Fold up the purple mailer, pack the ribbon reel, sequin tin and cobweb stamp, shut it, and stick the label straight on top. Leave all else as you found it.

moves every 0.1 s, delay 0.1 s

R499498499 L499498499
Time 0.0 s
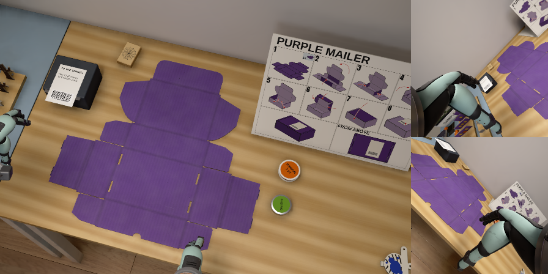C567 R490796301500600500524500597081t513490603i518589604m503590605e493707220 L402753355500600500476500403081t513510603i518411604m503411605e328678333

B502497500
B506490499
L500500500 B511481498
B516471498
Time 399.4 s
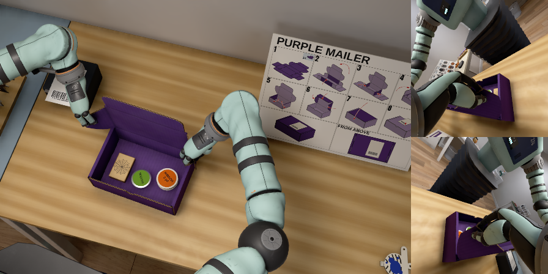C567 R491791361490599510411496455000t516539603i518551603m502545608e524743299 L428792388514599500468504595000t513461603i517450603m502453608e358745371

R491500493502513502500 L501500488500487497500
R492500494501516503500t499528482 L501500490499484497500
R492500495501518504500 L501500491498482497500
R492500495501519504500 L502500492498482496500t503471482m504529480
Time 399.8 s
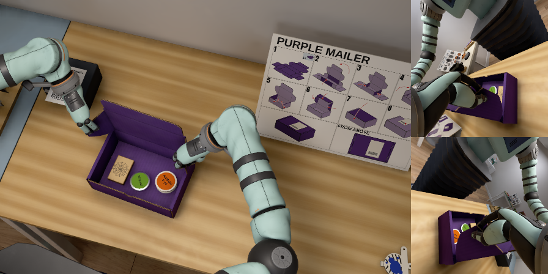C567 R488792359489598514404494473000t516540603i518551603m502544608e528746292 L429792383517598503450506586000t514460603i517449603m502453608e350748370

R493500495502519504500t498528482m504472478e509505481 L502500492498482496500
R493501496502518504500 L502501493498481496500
R493501498501518504500 L503501494499481496500m504530479
R493500499501519504500t497528482m504471477 L504500494499481496500
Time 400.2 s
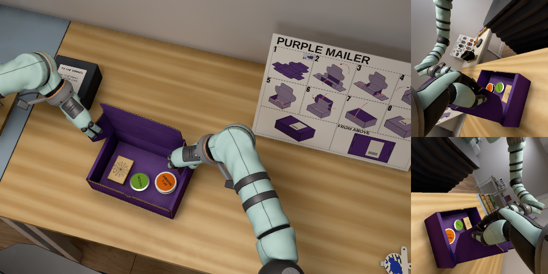C567 R484793358489597520401488500000t516540603i518551603m502544607e532749283 L431793380522597506429512569000t514460603i518449603m503453608e341752367

R493500499502519503500 L504500495498481496500
R493500499502519503500 L504500495498481496500t502471482m504531478
R493501499501519504500 L504501495499481497500
R493502498502517504500 L503502494500483497500
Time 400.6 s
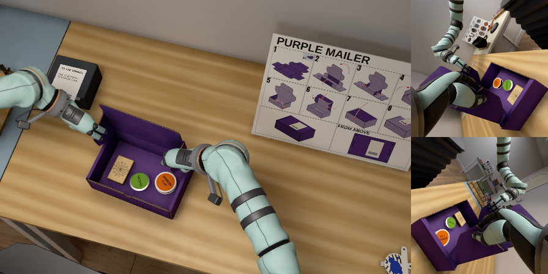C567 R481793358490596525405483527000t516540603i518551603m502544607e534751277 L433794378525596511413517547000t514460603i518449603m502453608e335754364

R494504495503514502500t496528482i500497499 L501503492501487496500
R494506492504510501500 L499506491502491496500i499503499m504532476
R494509489506505499500 L496509489504494496500
R495512486508502497500 L494511487507497496500
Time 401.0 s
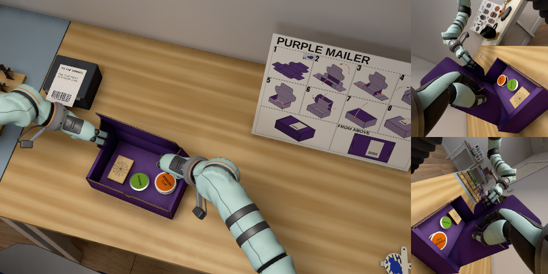C567 R478795356493595532411479541000t515540603i518551604m502544607e535753271 L434796374528594517408521533000t514460603i517449603m502453608e331757361

R495513485510501496500 L494513486510499496500
R495515486512501495500i499498499 L494515487512499496500t502471483
R496516487514500495500 L493516488514500495500
R497516487515499494500 L493516489516501494500
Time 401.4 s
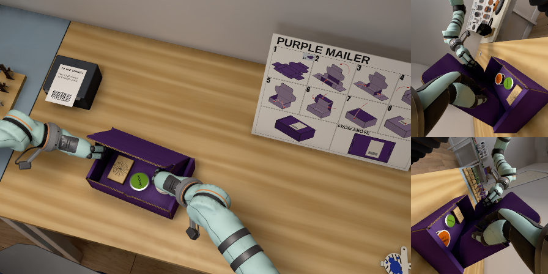C567 R476801351499588548410478538000t515539603i517551603m502544607e535758262 L432801369534588533409522536000t514461604i517450603m502453608e326764355

R497517489515499492500 L494517490516501495500t501471482i500501500
R497517490515499492500t496529481i500499500 L494517491516501495500
R498517490515498492500 L494517491517502495500
R499513491512499493500 L495514493514501496500
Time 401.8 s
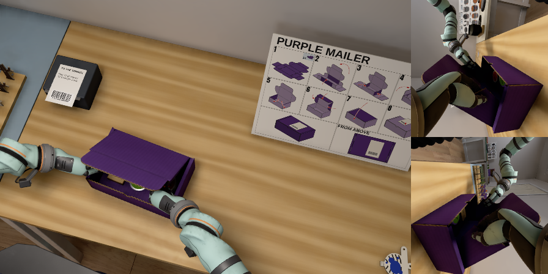C567 R475808347507574567406481530000t515539603i517551603m502544607e531767252 L430808366543574552412519544000t513461604i517449603m502453608e321773344

R500506495506500497500 L497507496507500498500
hold
R500500499
hold
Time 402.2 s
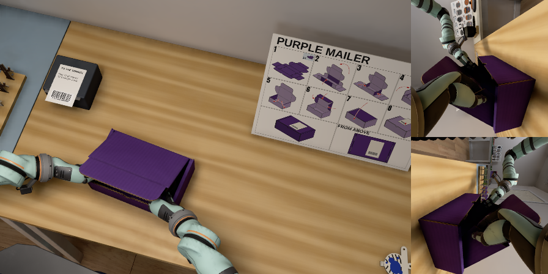C567 R475810346509567574405483527000t515539603i517551604m502544607e529770247 L430811365545567559414517547000t513461604i517449603m502453608e319777338

hold
Rt497517492i500499500m502483490
Rt499502499i500499500m500498499
Rt500499500i500501500m500501500
Rt500499500i500502500m500501500
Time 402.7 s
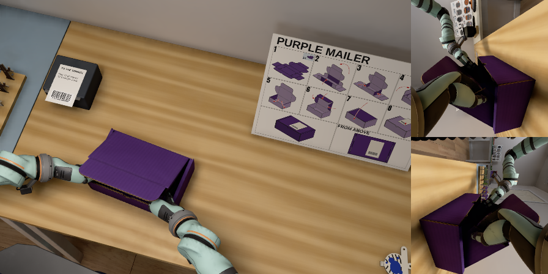C567 R475811346509567573405483527000t515536604i517551604m502547608e529770247 L430811365545567559414517547000t513461604i517449603m502454608e319777338

Rt500499499i500503500m500501499
Rt500499499i500504500m500501499
Rt499491499i500510501m500511499
Rt498482500i500516502m501515498 Lt498471482m504528478
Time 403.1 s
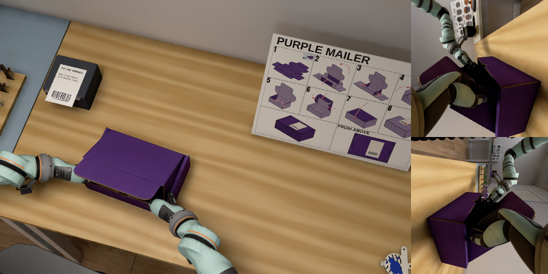C567 R475811346509568573405483527008t515533604i517556604m502550607e529770247 L430811365545567559413517547000t515461604i517449603m503456607e319777338

Rt498477500i501520501m501517497
Rt498479500i501521500m501516498
Rt499481500i501519499m501517499
Rt500482500i500514499m500517500
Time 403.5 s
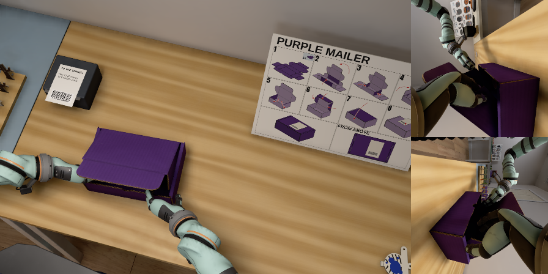C567 R475811346509568573405483527055t513508604i518581605m503571605e529770247 L430811365545567559413516547000t515460604i516447604m503458606e319777338

Rt500482499i500508499m500518500
Rt500487499m500513500
Lt496472482i501504498
hold
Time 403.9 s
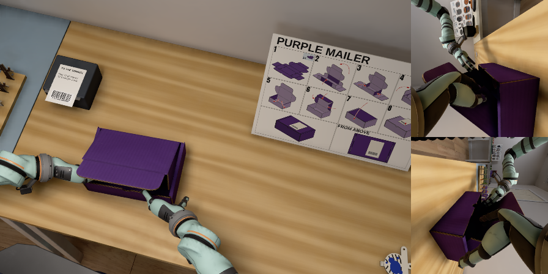C567 R475811346509568573405483527081t513491603i518589604m503588605e529770247 L430811365545567559413516547000t515460604i516447604m503458606e319777338

hold
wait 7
R499496496 Lt495472482i500504500m504526480
R498490488499499499500
R497485483498498498500
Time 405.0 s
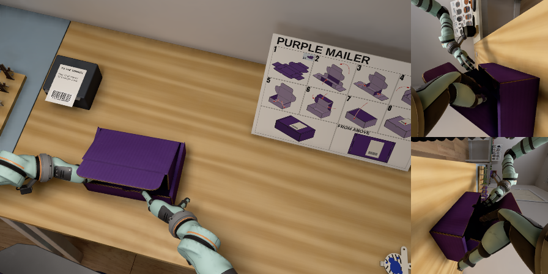C567 R475809344509568573405484527081t513490603i518589604m503590605e529769245 L430811365545567559413517547000t515460603i517447604m503457606e319778338

R497485481498498498500
R504487481498498499500
R518491481498499500500
R528493483496500501500
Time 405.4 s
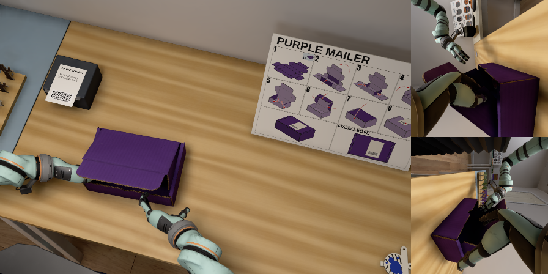C567 R476804336509570571404486525081t513490603i518589604m503590605e532764241 L429811365545567559413517547000t515460603i517447604m503457606e319777338

R529491487493501502500
R525488493489503503500
R520485498486505503500
R516483501484506504500
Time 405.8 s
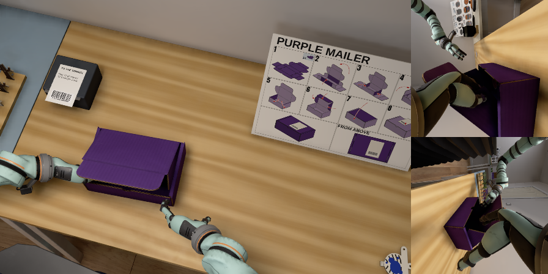C567 R489800331508579561406486530081t513490603i518589604m503590605e540743240 L430811365545567559413516547000t515460603i517447604m503458606e319777338

R513483502483506504500
R511483505484507504500
R508485508485508505500
R505487512486510505500
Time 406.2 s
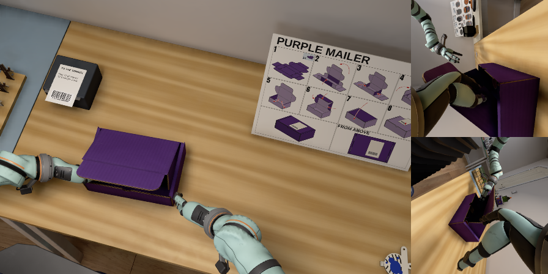C567 R495794332508592539410489543081t513490603i518589604m503590605e542732245 L430811365545567559413516547000t515460603i517447604m503458606e319778338

R502488516486511504500 Lt494472482i500505498
R500490518487512504500
R498490519488513504500
R497490520488513504500
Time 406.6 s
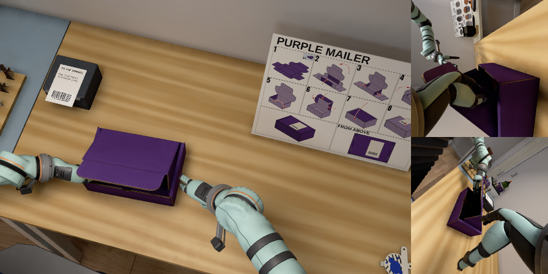C567 R496790339506598517420494560081t513490603i518589604m503590605e543731254 L430811365545567559413516547000t515460603i517447604m503457606e319778338

R496491521488513505500
R496492521489513504500
R497492520489513503500
R496494518488513503500
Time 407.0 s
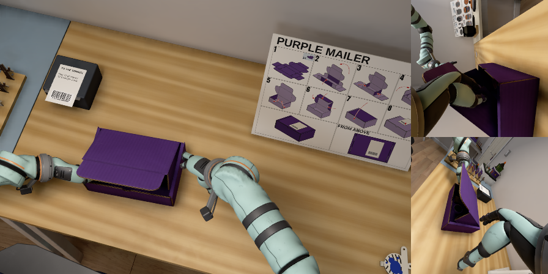C567 R494787348500600498434502575081t513490603i518589604m503590605e541731266 L430811365545567559413516547000t514460603i517447604m503457606e319778338

R494497517488513502500
R492499516488513501500
R491501515489513501500
R490504514489512500500
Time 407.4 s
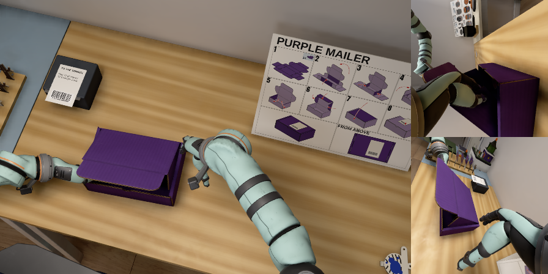C567 R491787356494597477453518586081t513490603i518589604m503590605e537730282 L430811365545567559413516547000t514460603i517447604m502457606e319778338

R488507513488512499500
R487508512487513498500
R487509512487513497500
R487510511488512497500
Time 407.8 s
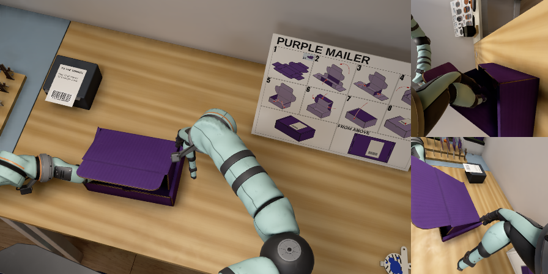C567 R487790361490591461468534588081t513490603i518589604m503590605e532730291 L430811365545567559413516547000t514460603i517447604m502457606e319778338

R487510511488513498500
R487510511488513498500
R488510511488512498500
R488510510488512498500
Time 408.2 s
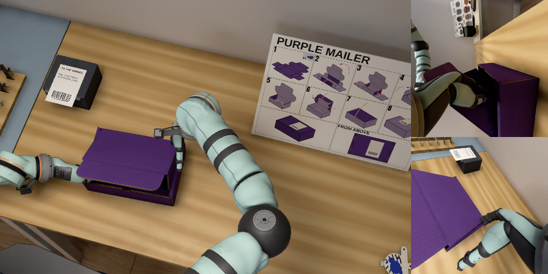C567 R481795366484582446487553584081t513490603i518589604m503590605e524730303 L429811365545567559413516547000t514460603i517447604m502457606e319778338

R487510510488513497500
R488510509489512497500
R491512507491509498500
R493514504495506499500
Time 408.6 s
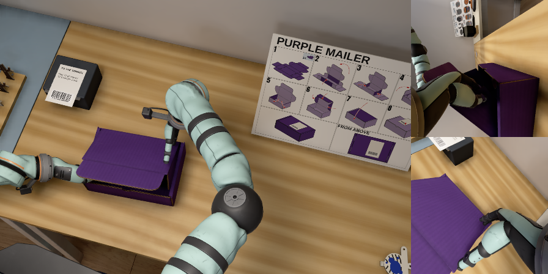C567 R475800370475572435503568574081t513490603i518589604m503590605e512732313 L429811365545567559413517547000t514460603i517447604m502457606e319778338

R496516500499503499500
R498518496501501499500
R499522493
R499521493500500500500m499513501
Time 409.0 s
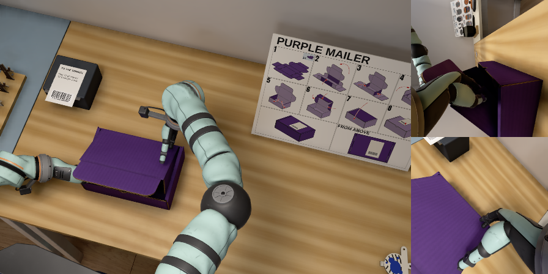C567 R474806371473572436508568573080t513490603i518589604m504575604e508735316 L429811365545567559413517547000t515460603i517447604m503458606e319778338

R500515493m499522501 Lt493471481m503525480
Rm499523500
Rm499511499
Rm500499500
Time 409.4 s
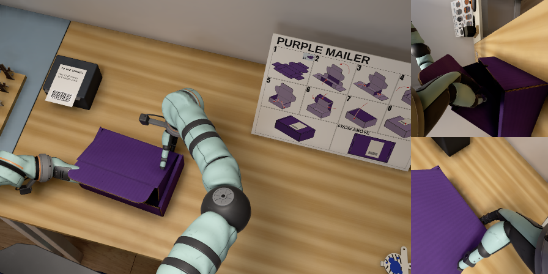C567 R474811370473572436508568573081t513490603i518590604m503595605e508739315 L429811365545567559413517547000t515460604i517447604m503459606e319778338

Rm500494501
hold
hold
Ri500498501
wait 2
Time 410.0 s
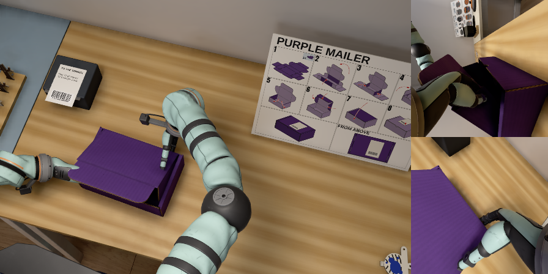C567 R474811370473571435508569572081t513490603i518590604m503591605e508739315 L429811365545567559413517547000t515460604i517447604m503459606e319778338

R496498500500499500500 Lt496483491i501502499m502515491
R492498501500498500500 Lt499498499i500501500m500502499
R490499502500498500500i501498501 Lt500501500i500499500m500499500
R489499503 L499500500t499501500i500498500m500498500
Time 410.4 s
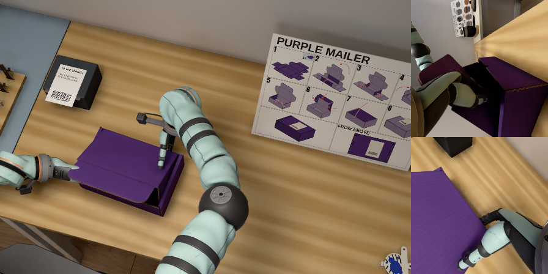C567 R471811371475571435506569572081t513490603i517590604m503590605e506739317 L429811365545567559413517547000t517463604i517447604m503458606e319778338

R489499503500498500500 L496499501t499501500i500497501m500498500
R490498502 L492498501t499502499i500497500m500497499
R493498500i501498501 L489498501t498512500i500491501m500488500
L489497500t497520499i500485501m501478500
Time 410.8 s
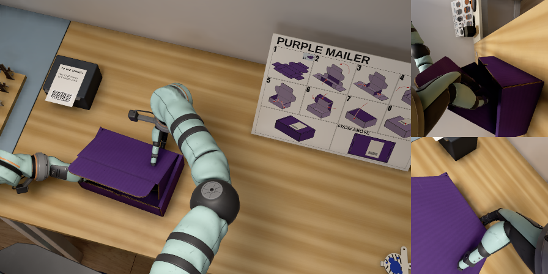C567 R467811372476571434505569572081t513490603i518589604m503590606e503739318 L426811366545567559413517547003t516465604i517444604m503455606e317776338

R500499498 L491494494500500501500t497524499i501485501m501483499
L492491489500500502500i501491500m501491499
L493488485500500502500t499505500i501498500
L493486485500500502500t500498501i500502500
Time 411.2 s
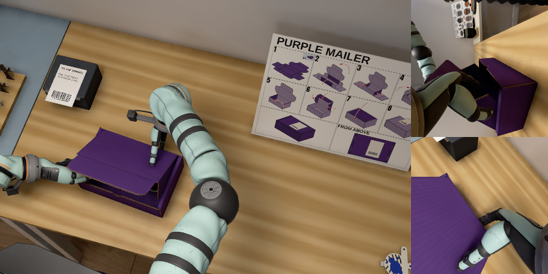C567 R467811372476571434505569572081t513489603i518588605m503590606e502739318 L422808363543568559413515547043t513488603i518429605m504437605e313773337

L487489489499500502500t500496501i500503500m500501500
R500499498501500500500 L479491496498500502500i500504500
R499500497504500499500 L471493503i500504500
R499501496508500497500 L468495508497500502500i500504500
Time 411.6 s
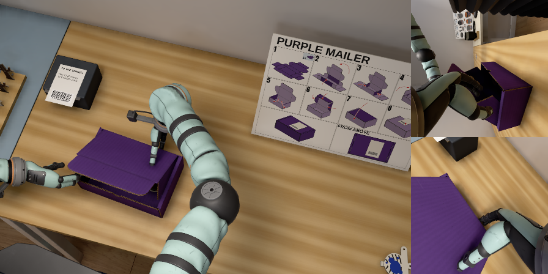C567 R467811372476572435505568573081t513489603i518588605m503590606e503739318 L414804360541570558412514546037t513485604i518432605m504437605e307769335

R499501494511500496500i500501500 L479492506492500505500i500505500
R499502494513500496500t501502501 L494488503488500508500i500503500
R500503494513500495500t501503501 L501486502485499510500i500502500
R500504494513500495500 L502486501485499510500
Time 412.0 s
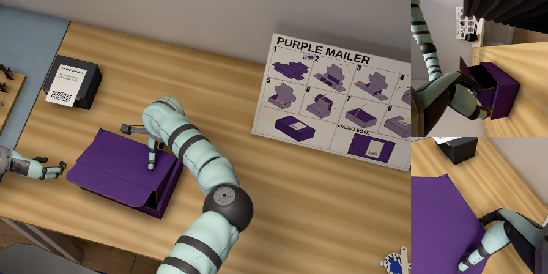C567 R466812371481583448509554584081t513487602i518588605m503590606e509737315 L407801362535581547411512544035t513484604i518437605m504438605e301753341

R499504494513500496500t500504501 L501486500485500510500
R498503494512500496500 L500486501485500510500
R499503495511500496500t499505502 L500486501485499510500
R499503496510500497500 L504487499486499509500
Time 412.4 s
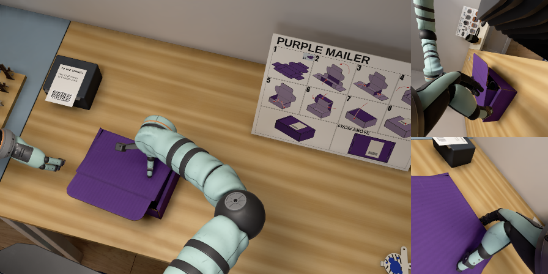C567 R466814369488593466513535593081t513488603i518588605m503590606e514735311 L406795362519595524409508540035t513484604i518437605m504438605e307740353

R500504496509500497500t499505501e503501497 L520495488489500507500
R500503497508500497500 L536503476492500505500
R500501498505500498500 L544506472494500504500
Rt500504501 L544507472495500503500
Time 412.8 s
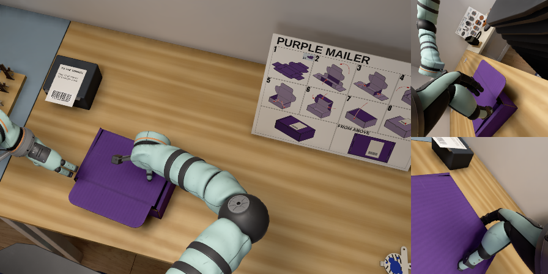C567 R466816369491597476514525596081t512490603i518588605m503590606e516736310 L419796354510599511408505539035t513484604i518437605m504438605e323745362

L536508474
Rt500504501i499502500 L527510477499500500500
L523512478
Rt500505501 L524512478e526525497
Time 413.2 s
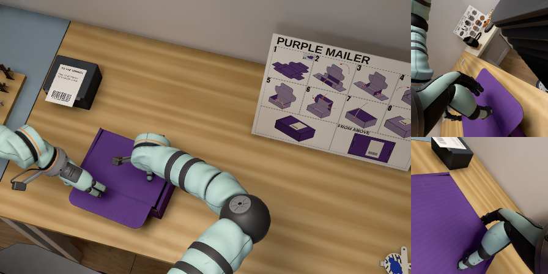C567 R466816369491597476514525596081t513490603i518588604m503590606e516736310 L432800345508599508408504539035t513484604i518437605m504438605e335752365

L524512478
L522511479
Rt500503500 L514506487
hold
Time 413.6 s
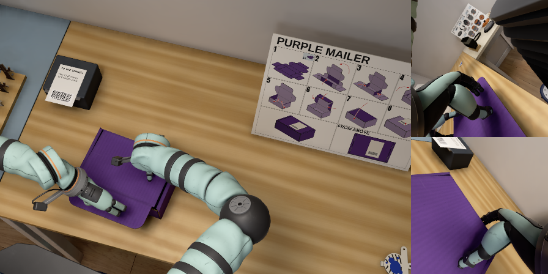C567 R466816368491597476513525596081t513492603i517589604m503590606e516736310 L442806336508599508408504539035t513484604i518437605m504438605e347762363

L499499499
hold
hold
hold
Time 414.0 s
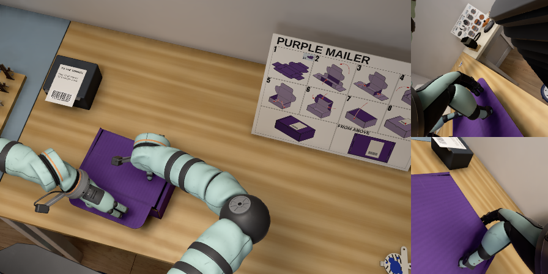C567 R466816369492597476514525596081t513492603i517589604m503590606e516736310 L442806336508599508408505539035t513484604i518437605m504438605e348763363

hold
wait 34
R499500496502501499500 L498508496
R498500493504502499500 L495517494500501500500
R498500494 L495521494499502500500
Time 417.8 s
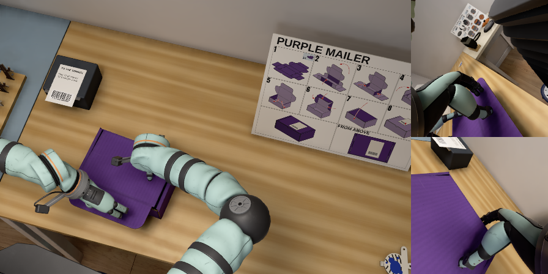C567 R466816368492597477514524596081t513493603i517589604m503590606e516736310 L442808335508599508408505539035t513484604i518437605m504438605e347764362

L498522496
Rt500498501i501499501 L500523500499500500500
R500499499t500496501 L501522504
Rt500496500 L503519507
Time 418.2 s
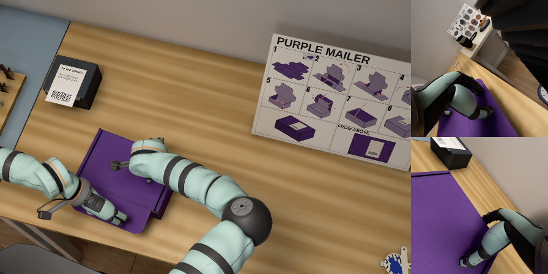C567 R465816367492598480516521596081t513493603i517590604m503590606e517736309 L441818334508599506409505540034t514484604i518437605m504438605e346769358

L503516508
L501510506m499499502
hold
Ri499500500 Lm499497503
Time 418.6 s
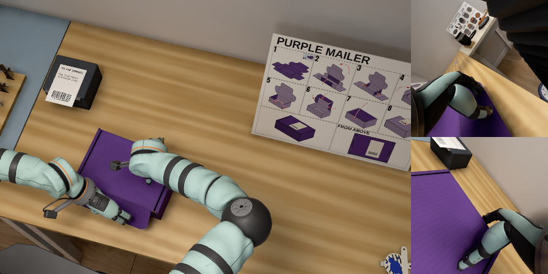C567 R465816367492598480516521596081t513489603i518589604m503590606e517736309 L442823336509599506409506541034t513484604i518437605m504439603e347771357

L499503501
L495499491500499502500m499497503
R500499500499500500500i500499500 L491493480499500502500m498496503
R501497501495500502500 L490487474498500502500
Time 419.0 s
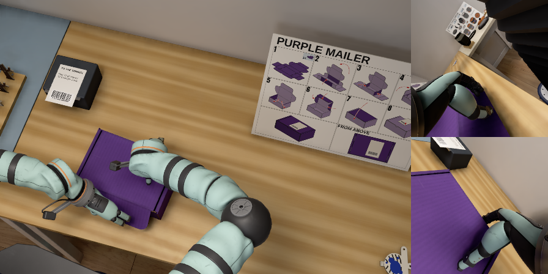C567 R465816367492598480516521596081t513489603i517590604m503590606e517736309 L441823334509599506409506540035t513484604i518437605m504438605e346771357

R501494501490500504500 L490485475
R501492502487500505500 L494490484m500501500
R501492503485500506500 Lm501502499
R501494504486500506500
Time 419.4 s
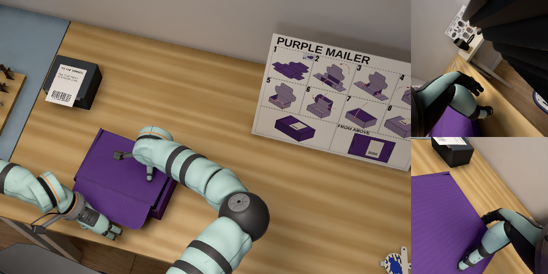C567 R466815368487593466514535592081t513489603i517589604m503590606e515734311 L437819325507600504409505540036t513484604i518437605m502435607e344772356

R501494505487500505500 Lm501501499
R502494504487500505500
R502495503488500505500
R502495504488500505500 L499498498
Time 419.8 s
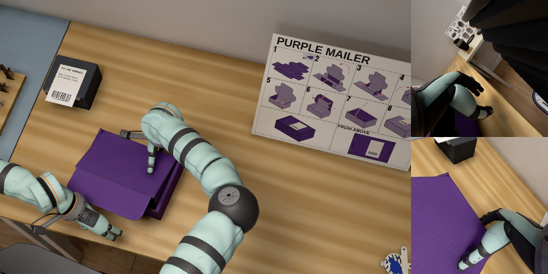C567 R466812369479582447510556582081t513489603i518589604m503590606e510735314 L437819325507600504409505540035t513484604i518437605m503437606e344772356

R501496503488500504500
R500497501493500502500 L500499499
R500498500
R500498499500500500500
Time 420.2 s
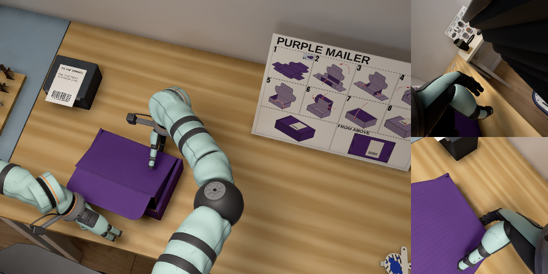C567 R467811371475571435506569572081t513489603i518589604m503590606e504738318 L437819325507600504409505540035t513484604i518437605m503437606e344772356

hold
hold
hold
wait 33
R499499497500501500500 L499482499493500503500
